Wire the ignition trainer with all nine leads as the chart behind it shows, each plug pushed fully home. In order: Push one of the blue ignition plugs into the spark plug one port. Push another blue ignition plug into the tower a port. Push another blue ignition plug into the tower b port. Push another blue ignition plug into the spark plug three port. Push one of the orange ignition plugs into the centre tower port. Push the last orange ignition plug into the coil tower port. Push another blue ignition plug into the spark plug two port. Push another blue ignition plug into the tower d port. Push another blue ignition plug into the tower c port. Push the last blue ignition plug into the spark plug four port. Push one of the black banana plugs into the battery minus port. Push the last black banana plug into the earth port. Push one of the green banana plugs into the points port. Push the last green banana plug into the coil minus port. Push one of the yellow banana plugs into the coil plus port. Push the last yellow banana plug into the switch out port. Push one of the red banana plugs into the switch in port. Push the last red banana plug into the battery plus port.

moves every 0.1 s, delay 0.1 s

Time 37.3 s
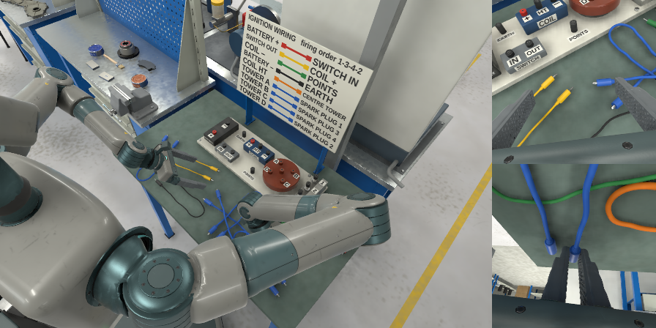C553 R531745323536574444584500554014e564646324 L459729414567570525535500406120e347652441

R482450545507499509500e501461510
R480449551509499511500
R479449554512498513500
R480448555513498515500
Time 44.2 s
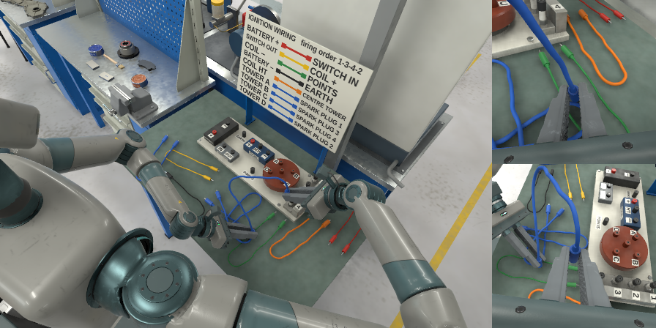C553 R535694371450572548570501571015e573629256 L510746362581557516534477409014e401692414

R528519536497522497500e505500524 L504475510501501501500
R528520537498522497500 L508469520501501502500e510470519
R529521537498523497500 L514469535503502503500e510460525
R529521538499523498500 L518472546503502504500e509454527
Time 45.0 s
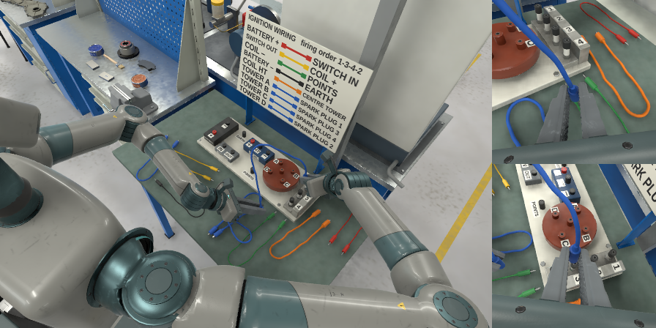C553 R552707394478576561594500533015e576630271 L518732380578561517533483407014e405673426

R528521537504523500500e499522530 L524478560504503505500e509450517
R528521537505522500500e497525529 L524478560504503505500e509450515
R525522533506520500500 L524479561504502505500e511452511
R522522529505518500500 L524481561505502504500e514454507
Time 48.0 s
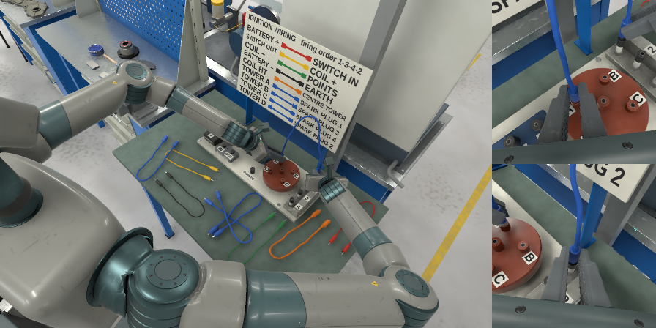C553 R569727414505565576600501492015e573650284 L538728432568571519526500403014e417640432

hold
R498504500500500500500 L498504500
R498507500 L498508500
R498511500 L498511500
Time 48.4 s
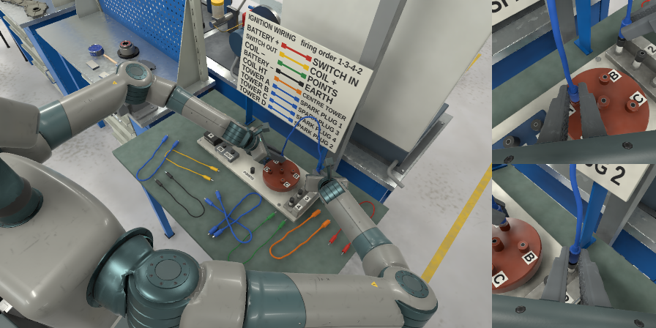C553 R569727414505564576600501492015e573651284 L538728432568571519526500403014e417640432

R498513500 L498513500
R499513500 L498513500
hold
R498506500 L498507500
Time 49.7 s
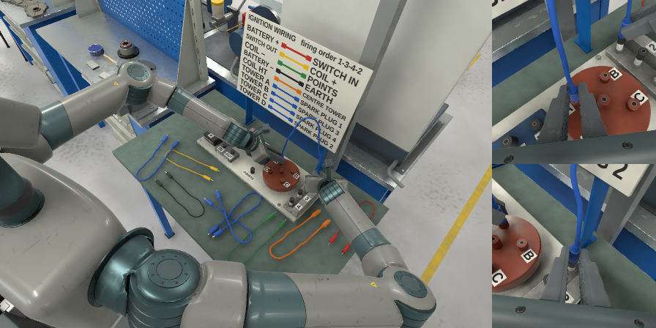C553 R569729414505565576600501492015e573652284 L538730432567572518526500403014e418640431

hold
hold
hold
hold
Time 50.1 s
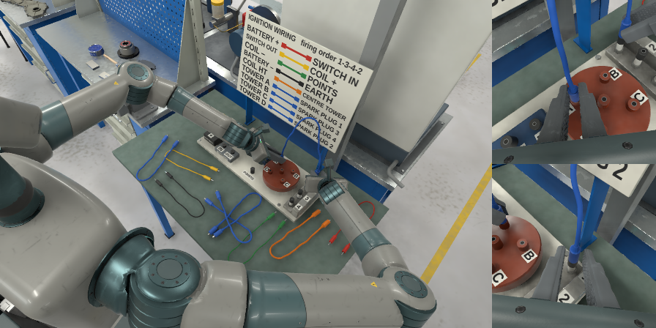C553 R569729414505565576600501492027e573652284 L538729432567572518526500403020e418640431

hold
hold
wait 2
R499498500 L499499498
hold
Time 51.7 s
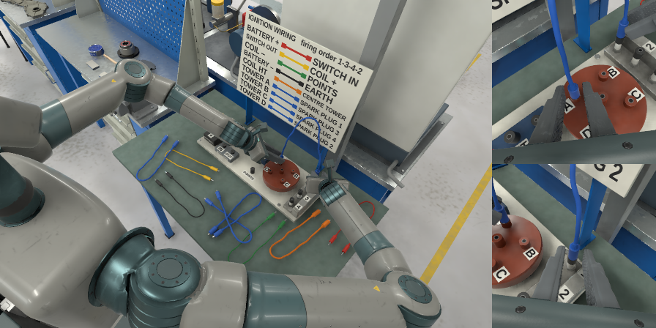C553 R569726411505565576600501492027e573650281 L535727431567572518526500403026e416639433

R488484451499498499500 L473478491507504506500
R477494442498495499500e499484455 L470488491512507511500e503465501
R465503439498492499510e497486456 L469497491516510515500e513462495
R453512438497489500500 L468504491518512518500e521461490
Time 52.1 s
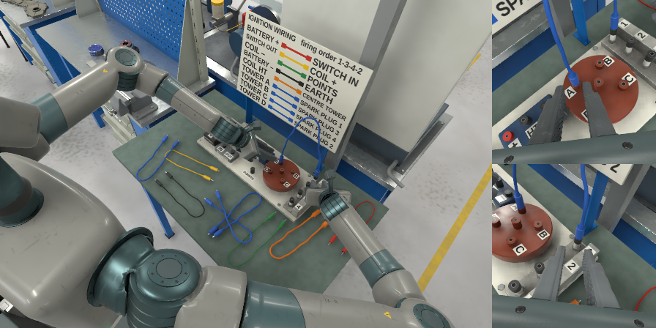C553 R564722395504566575600500494027e573646268 L527721429563575522521510403026e412631435

R444516439496487500540 L467508492519514521500e524466487
R440517440496485499540 L466509492519514522500e521476488
R437518441496484499540 L465510492519515523500e520484488
R436518441497484500540 L465510492518515523500e518492489
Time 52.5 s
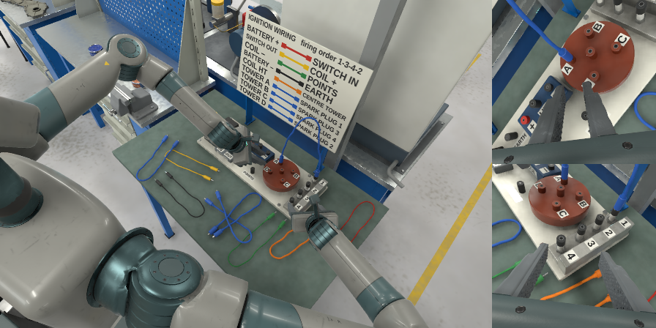C553 R548727376494568573600499508091e572642255 L517723426550582530502533406026e417620433

R436519441497484500514 L466509491518515523500e519494488
R438519442498484500500 L466510491517515524500e516501490
R442516446499485500500 L466509490516515524500e517500489
R453513455499488500500 L466509491515515525500e518500488
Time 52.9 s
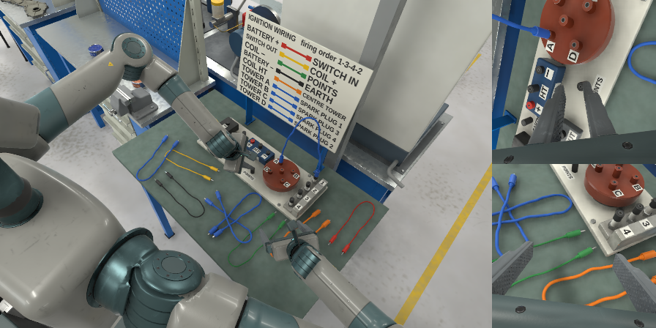C553 R526734356481570569596499527120e569641244 L505727423533586540473549417026e423618429

R465509466499491501500 L466509490514516525508e518504488
R479505480 L467509490513516526500e518508488
L468510489512515526510e518516488
R494501496 L469510487511515527500e518518487
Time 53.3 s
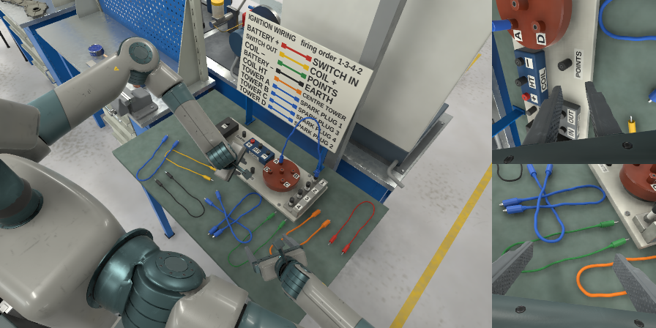C553 R518736348476571567594500534120e568640241 L496730420519586548448550430044e427619426

L470510484510515527500e518525486
L472509481510515527500e516531487
L473509479509515528500e514536487
L474509478508514528500e516536484
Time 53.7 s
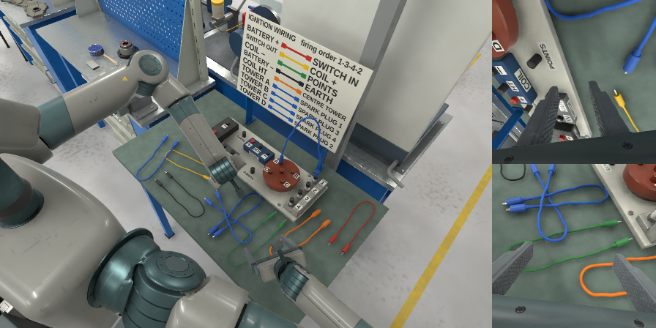C553 R517736347475571566594500535120e568641241 L487733415503583556425538447044e432625423

L474509478507514528505e521529479
L475509477506513528500e520530478
L477507478506513526497e519527478
L481506482504510522500e515524481
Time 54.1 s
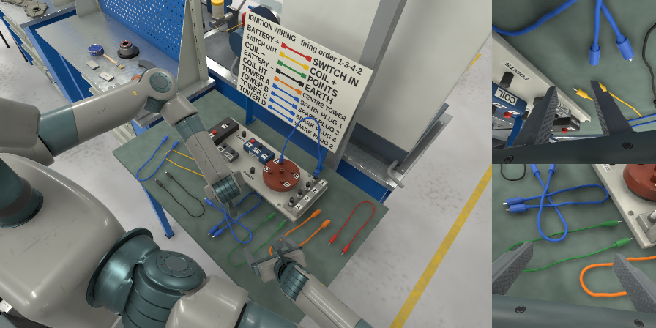C553 R517736347475571566594500535120e568641241 L479736409487577563409516462049e438635417

L486504487503507516500e513514484
L491502493502504510500e509507489
Le505503494
hold
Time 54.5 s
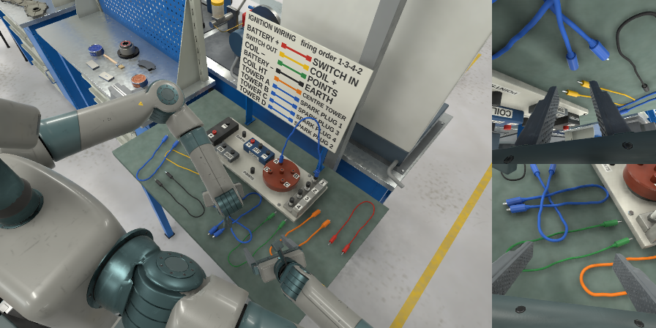C553 R517736347475571566594500535120e568641241 L475738405479571567405501470046e442641412

hold
L498499499
hold
L498500499500500500494
L499503498500499500500
L499507498500498499484
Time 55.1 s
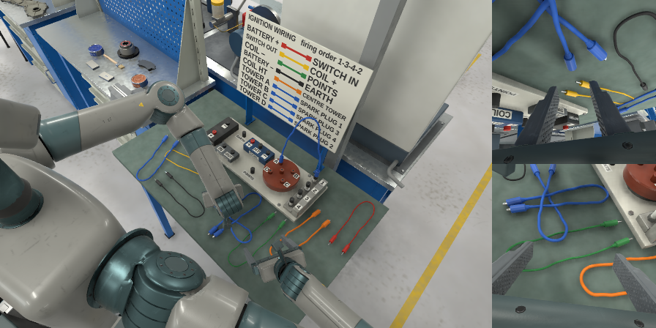C553 R517736347475571566594500535120e568641241 L475738404478571567405499470040e443642411

L499512496500497499500
L499516496500496499500
L499519496500496500500
L499521497
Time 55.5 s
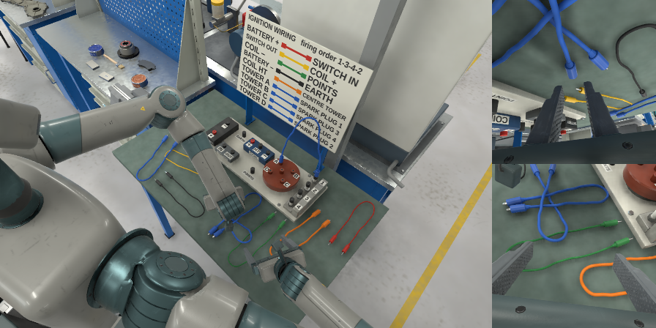C553 R517736347475571566594500535120e568641241 L475742404477571566406500467030e443644410

L499519498
L499517499500500499503e497520496
L498512499500500499500e494519499
L498508500500500499496e492519501
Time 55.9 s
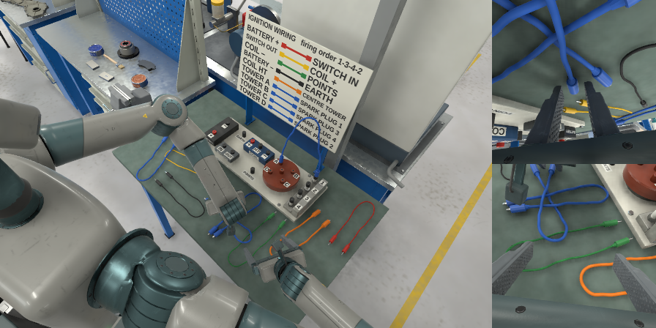C553 R517736347475571566594500535120e568641241 L475748403475571566406500465033e443650408

hold
L499501500500500500500
L499501500500500500472
hold
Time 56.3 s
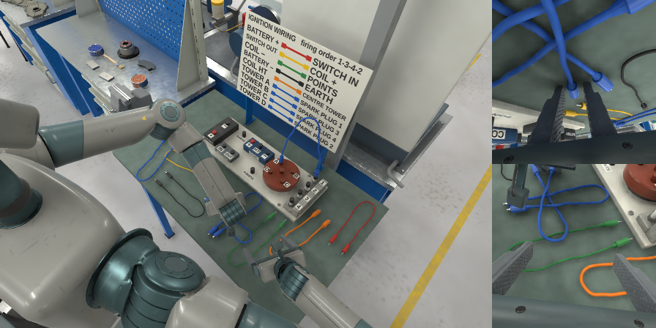C553 R517736347475571566594500535120e568640241 L475750403475571566406500465015e441655408

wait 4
L499496500
L499490498
L502478493499500499500
L506466485498500498500
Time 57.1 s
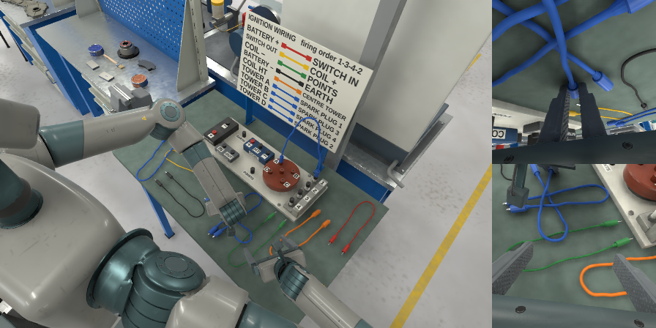C553 R517736347475571566594500535120e568641241 L475749403475571566406500465014e441654409

L513454474495499496500
L519446465493499494500
L523442457490498492500
L524440453487498491500e508466500
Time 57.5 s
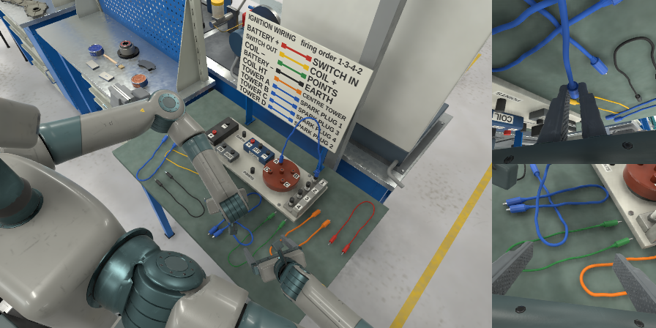C553 R517736347475571566594500535120e568640241 L480734395479576561407503464014e443644410

L525438451485498489500e508455500
L525436450483497487500e506450501
Re500501501 L524432451481497487500e500453505
L521428455480497486500e494461510
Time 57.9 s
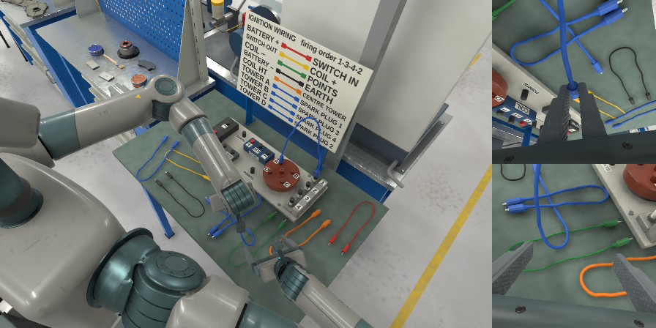C553 R517736347475571566594500535120e568640241 L488715379488587548408508461014e445630410

L516422464480497486500e486464515
L510418474480497487500
L503418486479496487500
L499420494479496487500
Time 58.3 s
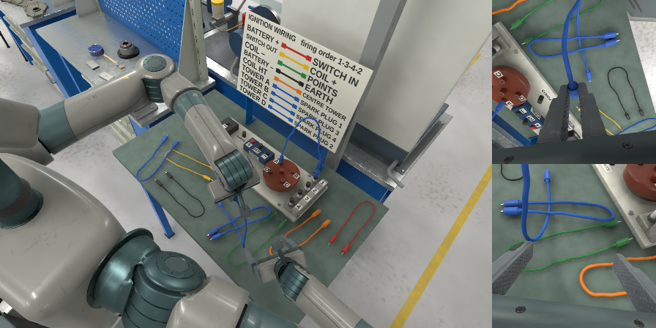C553 R517736347475571566594500535120e568640241 L493694368498595530411512457014e441621414

L496425500479496487500
L494432503479497488500
L493445506480497488500
L493460508479496488500
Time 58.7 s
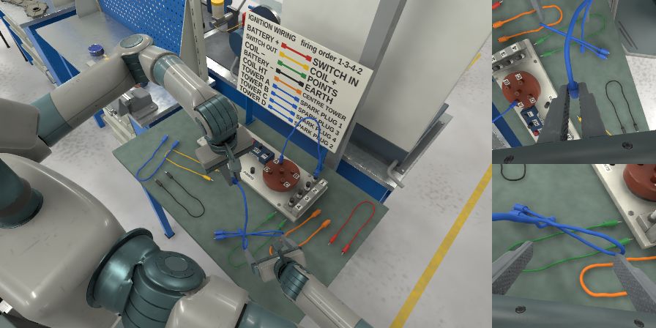C553 R517736347475571566594500535120e568640241 L493670367511599507414513450014e429614425

L492479510479496488500
L492495511479496489500
L492508512479497489500e454558523
L492517512479497489500e453567518
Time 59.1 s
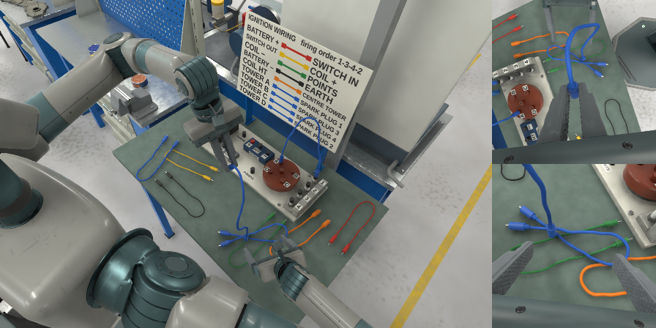C553 R517736347475571566594500535120e568640241 L491661371525595483419511443014e411624436

L493526511478497489500e450573513
L494535511479497489500
L494547510479497490500
L494557510481497491500
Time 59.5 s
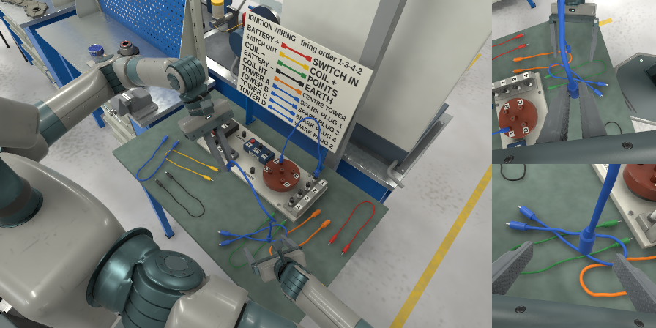C553 R517736347475571566594500535120e568640241 L489669374536585462421506439014e395648440

L494560509484497492500
L495558508487498493500
L495546506490499495500
L496532504493499497500
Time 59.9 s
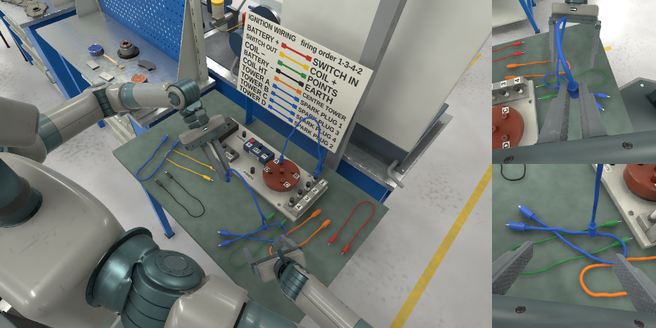C553 R517736347475571566594500535120e568640241 L488686377543575450423502436014e384665437

L497518502
hold
hold
hold
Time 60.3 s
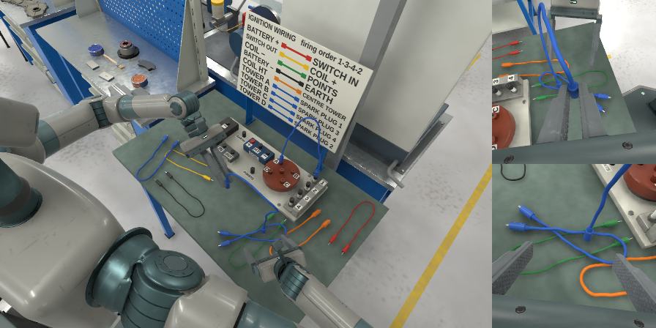C553 R517736347475571566594500535120e568640241 L488694378546571446424500435014e378672434

hold
hold
hold
L499498500
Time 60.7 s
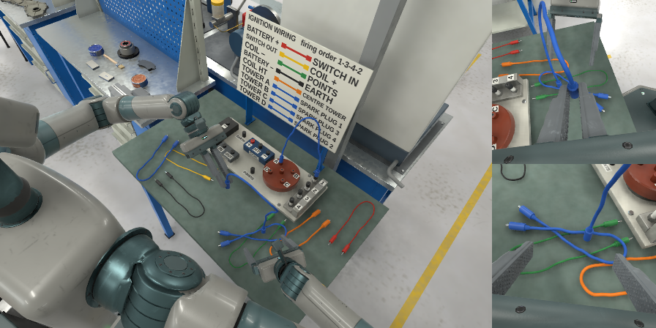C553 R517736347475571566594500535120e568640241 L487694378546571446424500435014e378672434

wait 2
R500503504500500499487
R501507510501500499460 L498499500
R503514520501500498468
R505520528501500498473
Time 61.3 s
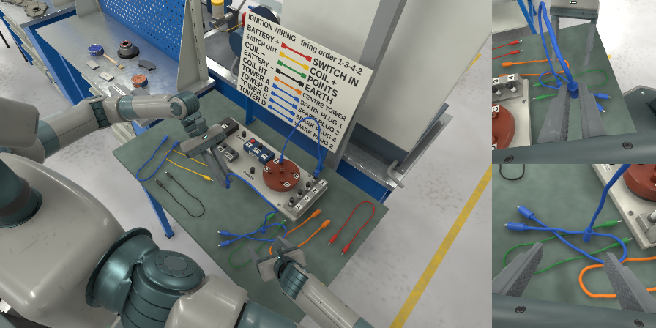C553 R518738349476571566594500535075e568643244 L488694378546571446424500435014e378672434

R503520532501500498500
R501518531501500498488
R497512528
R494507524500500499495
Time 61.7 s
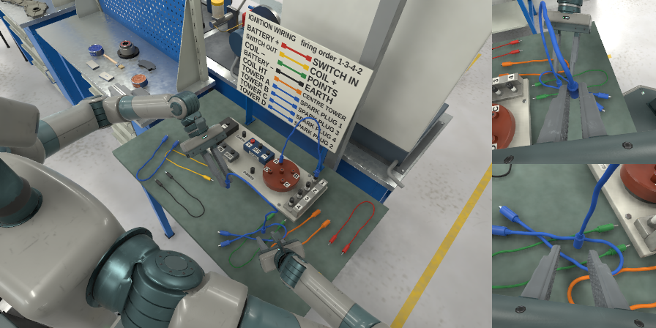C553 R519743358477570567594498535041e569649250 L488694379546571446424500435014e378672434

R493503518 L498499499500500499500
R494501513
R496500508
hold
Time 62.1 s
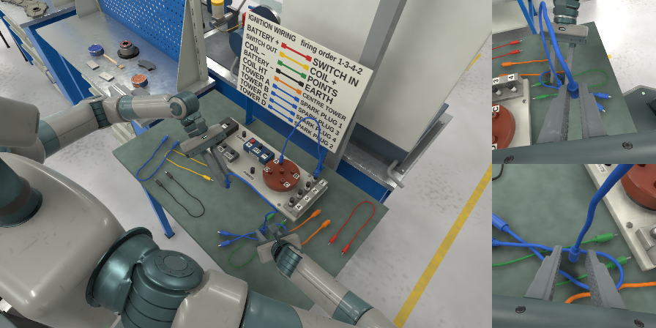C553 R518746364477571567594497535036e569653257 L487694379546570446424500435014e378672434

hold
R499499500500500500464
hold
hold
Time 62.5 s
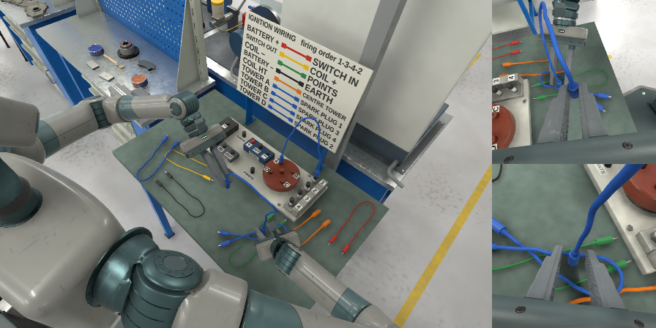C553 R517746365477571567594497535021e570654258 L487694379546570446424500435014e378673434

hold
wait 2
L501497501500499501500
L504495503501497502500
L510496507502492504500
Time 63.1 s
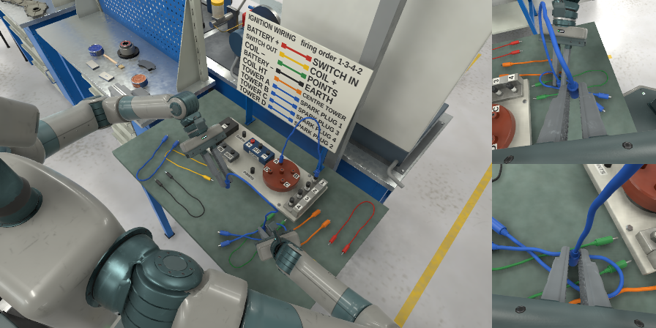C553 R517746365477571567594497535015e570654258 L488694379546570446424500435014e378672434

L516500511503487506500
R499496499 L522505515504483508500
R499492499 L526508517504480509500
R499484500 L527511518504478509500
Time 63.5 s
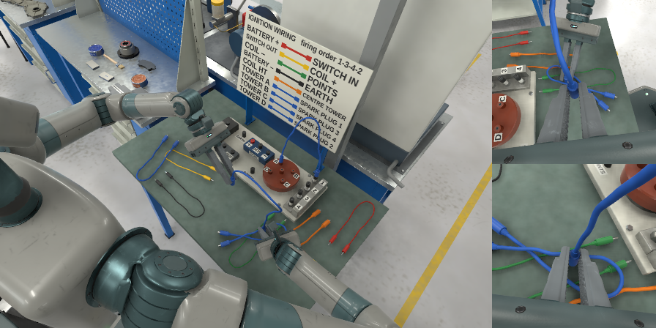C553 R517745365477571567594497535015e570654258 L492694382547575453432497427014e382670435

R500478501 L528511519505477508500
R502474504500499500500 L528512519505477507500
R506474508500498500500 L528512519505477506500
R511476512500497500500 L528512519504476505500
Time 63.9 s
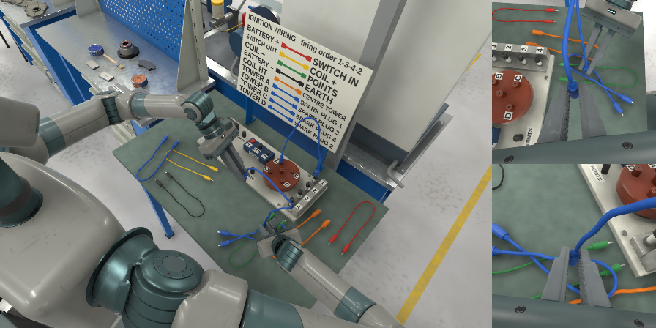C553 R518739366477571567594497535015e571649257 L503699388549582470454495411014e393667434

R514479515500496500500 L529512519504476504500
R517481517499496500500 L529512519504475503500
R518482519499496500500 L529512519504475502500
R518482519499495500500 L528512519504475500500
